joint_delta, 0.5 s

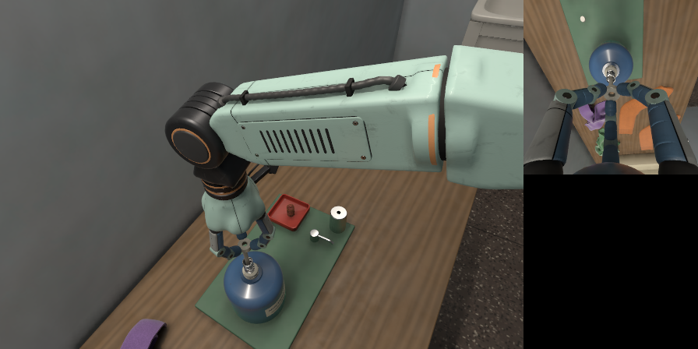R joints 10 28 69 2 74 -133, 557 -98 231, 0 0 -100, -54 84 0, 18, tips 0 -15 147, 15 10 146, -16 9 146. Torso joints 224. Camera 397 159 706, 26 -63 -73, -96 -26 -12

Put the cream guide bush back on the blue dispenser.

R498505501502493501485t500505498i493495497m507497497
